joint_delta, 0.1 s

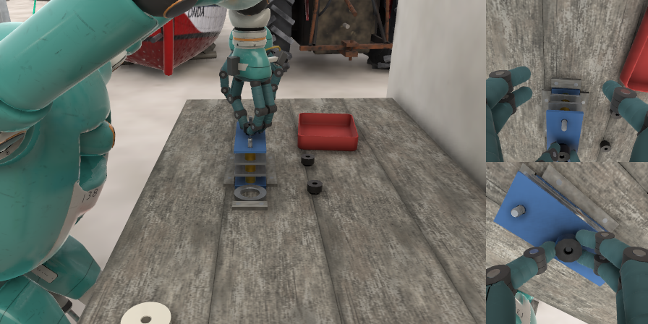R joints 151 45 -98 98 123 -79 127, 449 13 99, -1 1 -100, 66 -75 -1, 18, tips 0 -18 145, 12 17 146, -12 16 146. L joints 146 74 -93 113 -62 88 69, 446 157 119, -1 -1 -100, 100 3 -1, 73, tips 0 46 145, 12 -44 146, -12 -45 146. Torso joints 342. Base. Camera 476 -784 385, -5 91 -42, 100 4 -2

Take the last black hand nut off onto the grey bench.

R469508546504472472237485t500509497i500491497m500494498 L500500500500500500500501t500500500i500500500m500500500 B500500500
